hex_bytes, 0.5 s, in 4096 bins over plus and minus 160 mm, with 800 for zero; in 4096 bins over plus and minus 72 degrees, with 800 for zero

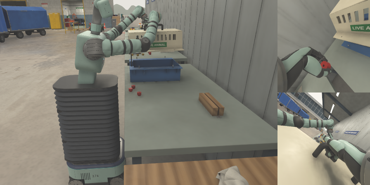R 70 128 1655, -19 87 46, 1 -47 88, 0, tips 54 81 67, 19 32 51, 4 36 45. L 103 147 1978, 0 100 0, -99 0 12, 21, tips 13 -21 104, 18 -54 105, 4 -55 105. Base. Camera 507, -1 37 93, 100 2 0

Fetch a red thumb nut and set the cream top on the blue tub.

7CC7A58997D4804817FFF800800800800800800800800800800800800800800800EC5800800800800800800800800800800800800
